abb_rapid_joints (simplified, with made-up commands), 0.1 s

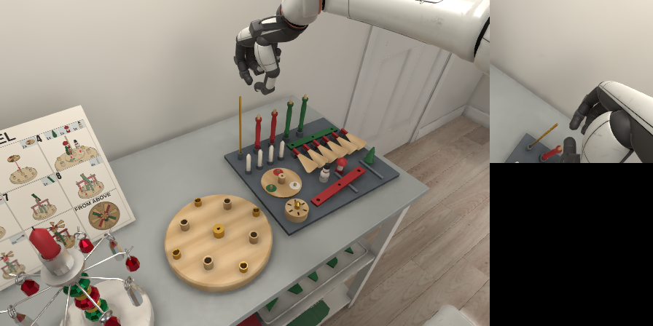R joints 0 15 77 -15 56 -15, 748 21 259, 4 -1 -100, 100 1 4, 6, tips 24 47 154, 26 86 157, 9 62 106, -14 57 94, -30 55 85. Torso joints 395. Base. Camera 188 417 644, 61 -40 -68, -55 -84 1
MoveAbsJ [0.0,15.4,77.3,-14.9,56.0,-15.4], v10, fine, tool0;
g_MoveTo 5.7;
Set_thumb [24.5,47.1,154.3];
Set_index [25.6,86.3,156.9];
Set_middle [9.0,62.0,105.8];
Set_ring [-13.8,57.0,93.8];
Set_little [-30.5,55.4,84.8];
Set_torso [394.6];
Set_base [0.0,0.0,0.0];

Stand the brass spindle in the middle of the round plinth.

MoveAbsJ [-1.4,18.4,74.6,-15.8,55.2,-13.3], v200, fine, tool0;
g_MoveTo 6.2;
Set_thumb [24.4,46.8,154.3];
Set_index [25.5,86.5,157.0];
Set_middle [9.0,62.0,105.9];
Set_ring [-13.9,57.2,93.3];
Set_little [-29.9,55.4,84.1];
Set_base [0.0,-0.1,0.0];
